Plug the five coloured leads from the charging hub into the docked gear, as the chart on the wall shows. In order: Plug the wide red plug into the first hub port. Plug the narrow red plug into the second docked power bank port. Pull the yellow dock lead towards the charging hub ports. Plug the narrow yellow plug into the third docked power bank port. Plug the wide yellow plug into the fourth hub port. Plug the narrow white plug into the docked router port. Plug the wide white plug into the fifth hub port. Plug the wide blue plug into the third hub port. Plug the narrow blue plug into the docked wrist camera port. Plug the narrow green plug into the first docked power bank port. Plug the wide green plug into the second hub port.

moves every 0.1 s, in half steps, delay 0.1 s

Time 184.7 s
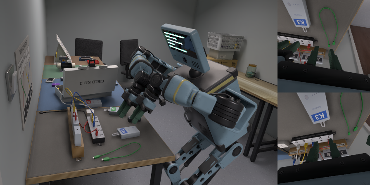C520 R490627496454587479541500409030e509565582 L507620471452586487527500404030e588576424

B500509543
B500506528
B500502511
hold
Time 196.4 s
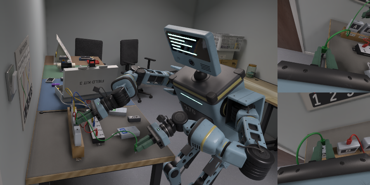C520 R444620463419550469465500594012e504589555 L510633440419549469464500593015e616615411

R501502498
R503504495
R505506491
R505508491502500501500
R505508491
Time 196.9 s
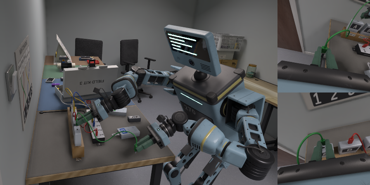C520 R445620461419550469465500594012e504589554 L510633440419549469464500593015e616615411

R504508493
R503508495
R502510497
R501510498
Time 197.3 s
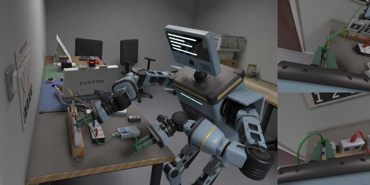C520 R446622460419550470465500594012e505590552 L510633440419549469464500593015e616615411

R500512500
R500512500
R500516500
R500520500
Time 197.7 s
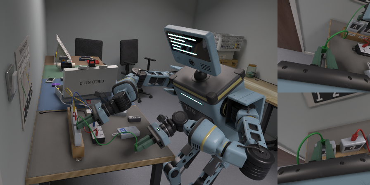C520 R446624460418549469465500594012e505591552 L510633440419549469464500593015e616615411

R500522500
R500526500
R500530500
R497530501
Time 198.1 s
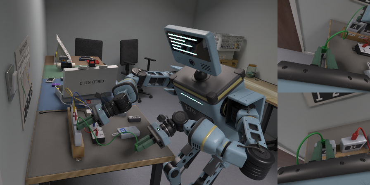C520 R446625460418548469465500594012e505592552 L510633441419549469464500593015e616615411

R498532499503498495500
R498538499
R498542499
R497504498501500498500
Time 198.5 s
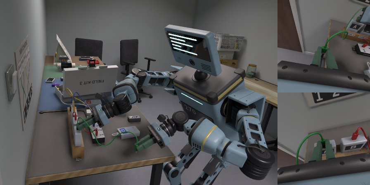C520 R446625460417546468464500593012e505592552 L510633441419549469464500593015e616615411

hold
hold
hold
R498504499500500500500
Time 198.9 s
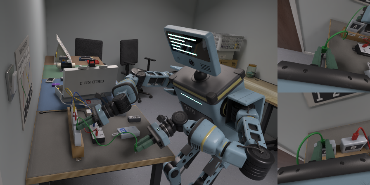C520 R445625460417547469464500593012e505592553 L510633440419549469464500593015e616615411

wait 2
R500500500
hold
R498500499
hold
R500500500500500500519
hold
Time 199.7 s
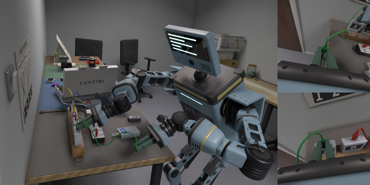C520 R445625460418547469464500593012e505592552 L510633440419549469464500593015e616615411

hold
R498500499
R510496503
R542480515
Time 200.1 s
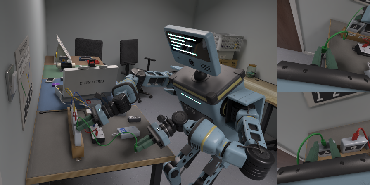C520 R446625460418547469464500593031e505592552 L510633440419549469464500593015e616615411

R569460529 L498500508
R583448537 L489500531501500498500
R581444545499498497500 L480502553
R570444555e488448556 L474502564502500497500
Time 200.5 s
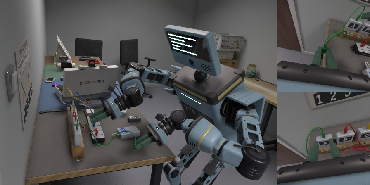C520 R461616466418547468464500593031e502585559 L508633445419550469465500594015e613616412

R559442566499498497500e489448563 L470504571
R548442577499498495500 L467502576502500497500
R537442584 L464504578502500497500e421498544
R525442589500498496500 L461506584503500495500e419494552
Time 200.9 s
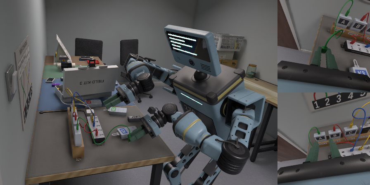C520 R473603482420548466462502592031e499575573 L501634461420552470465499594015e598617419

R517442591500498496500 L458508584
R510442594 L455510589501500498500
R508444593 L452512590
R513442593501502498500 L446514589
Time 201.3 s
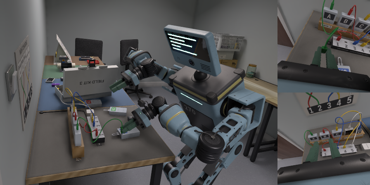C520 R476591502421550465461503592031e497569592 L491636480421555471464499593015e580617431

R512446595503504499500e504498576 L444514581498500503500e441494574
R507454599504504500500 L446512568497500505500e452474562
R496468602 L450510550497500505500e462458550
R485478598502502501500 L457508526499500506500e476464533
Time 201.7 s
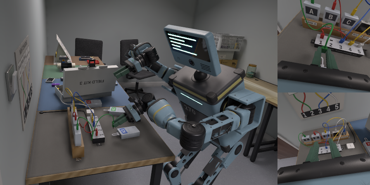C520 R478580523420550467463501593031e498567610 L479639496420552469464500593015e567616447

R480492583e506530573 L453508505e484484523
R488496544502502501500e500524535 L431506483
L418508471
L428504469
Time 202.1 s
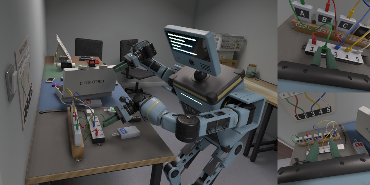C520 R475578537419550468464500593031e500572625 L466641495420550469464500593015e562611454

L449500480
L476498490499502502500
hold
L499500497
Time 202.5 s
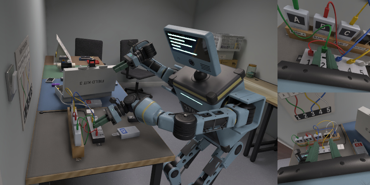C520 R475578537419550469464500593031e500572625 L457641492419550469464500593015e560611459

hold
hold
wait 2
L502502504
L502506508e498492503
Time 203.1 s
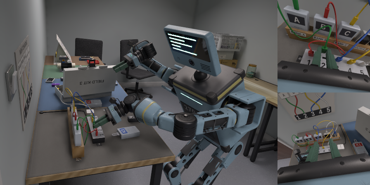C520 R475578537419550469464500593031e500572625 L457641492419550469464500593015e560612459

L501506510e497488505
L502506508e497492505
L504506509e497494505
L503506511e497494505
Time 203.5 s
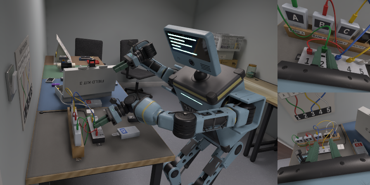C520 R475578537419550469464500593031e500572625 L457642493419550469464500593015e560610460

L502508508e497496505
L501510503
L500510500
L500512500
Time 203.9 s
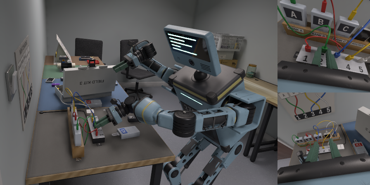C520 R475578537419550469464500593031e500572625 L458643495419550469464500593015e559609460

L500512500
L500514500
L500518500
L499520502502500497500
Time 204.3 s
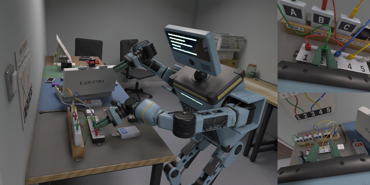C520 R475578537419550469464500593031e500572625 L458645495419549469464500593015e560611461

L499524502e498500503
L499526502e498498503
L499530502e497504505
L499532502e500506504
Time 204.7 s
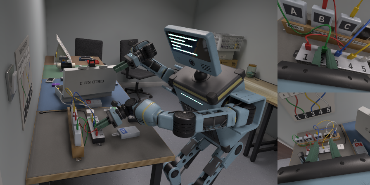C520 R475578537419550469464500593031e500572625 L458646495418548469464500593015e559610461

L499532502e500506504
L499536502e501508503
L499542502e501510503
L499546502
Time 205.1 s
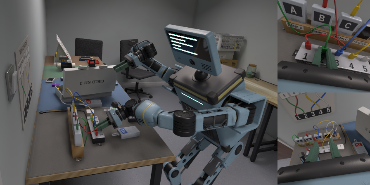C520 R475578537419550469464500593031e500572625 L458647495418547468464500593015e559609461

L496504500500500500500
R494504499
hold
hold
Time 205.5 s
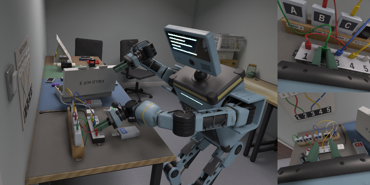C520 R475578537419550469464500593031e500572625 L458647495417546468464500593015e559609461

hold
hold
L498502499500500500500
hold
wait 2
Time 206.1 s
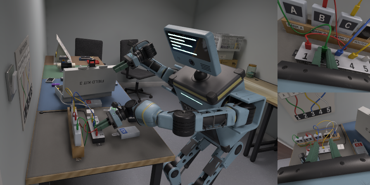C520 R475578537419550469464500593031e500572625 L458647495417546468464500593015e559609461

hold
L500500500
hold
hold
hold
L500500500500500500515
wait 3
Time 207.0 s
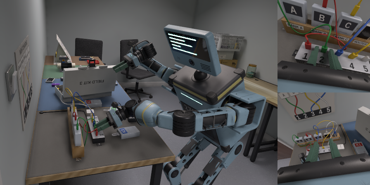C520 R475578537419550469464500593031e500572625 L458647495418546468464500593030e559609461

L510494503
L542478515
L572460528
L585452533
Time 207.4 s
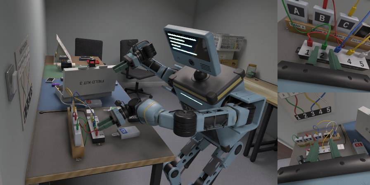C520 R475578537419550469464500593031e500572625 L464644497417546468464500593030e560608459

L588452532e511466477
L588450532e509466480
L585448524501500498500e509464484
L574440499501502498500
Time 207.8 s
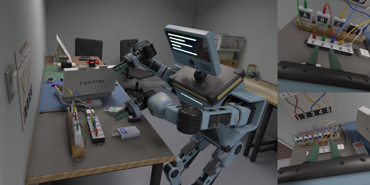C520 R475579537419550469464500593031e500572625 L483633504417546468464500593030e562601453

L561432471501502498500
L555440444502502497500
L553444429
Re501500498 L551448423e562470430
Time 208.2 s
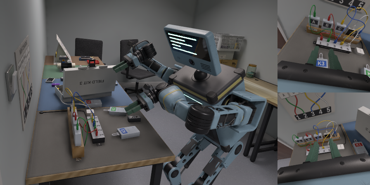C520 R475578537419550469464500593031e500572625 L497620497417548470466499594030e569594443

L549450424499500497500e566472434
L549448427500498496500e567476440
L549448431e570472448
L544454440
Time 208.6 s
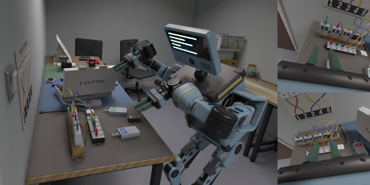C520 R475578537419550469464500593031e500571626 L508608481418549470465499594030e584588429

L535462456499498497500
L518478478
L504496493
hold
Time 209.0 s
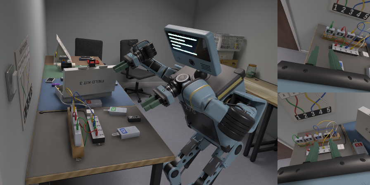C520 R475578537419550469464500593031e500572625 L514602473419550470465500594030e594585422

hold
hold
hold
hold
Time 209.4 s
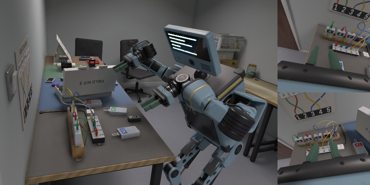C520 R475578537419550469464500593031e500572625 L514602473419550469464500593030e594585422

hold
hold
hold
hold
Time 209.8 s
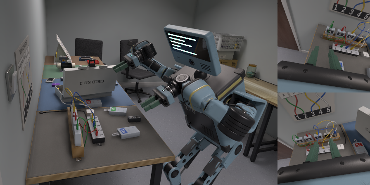C520 R475578537419550469464500593031e500572625 L514602473419551469464500593030e594585422

done
